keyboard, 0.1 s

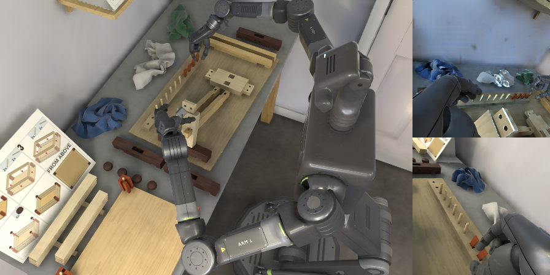R -65 1102 1142, -5 96 -29, -99 -9 -14, 8, tips 15 30 124, 15 63 126, 6 43 74, -10 40 66, -22 39 59. L -125 982 754, 41 56 72, 87 0 -49, 92, tips 15 7 124, 21 -100 125, 5 -100 125, -12 -101 122, -27 -99 105. Base. Camera 1223, -3 83 55, 100 3 0

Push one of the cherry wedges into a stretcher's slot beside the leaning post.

R> a1 f4 w12 k1 e6 l1
